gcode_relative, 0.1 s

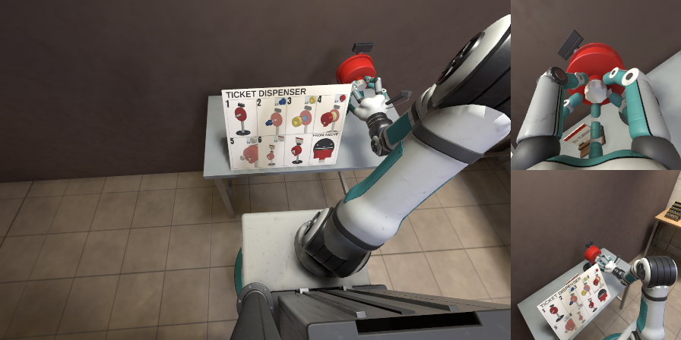R 585 -238 200, 100 1 0, 0 16 -99, 48, tips 0 -32 146, 30 -10 146, 19 26 147, -19 26 147, -30 -10 147. Base. Camera 5 182 692, 47 -3 -88, -6 -100 0

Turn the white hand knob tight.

G91 G1 X0.0 Y0.0 Z0.0 A-0.6 B-0.1 C0.0 S48.2
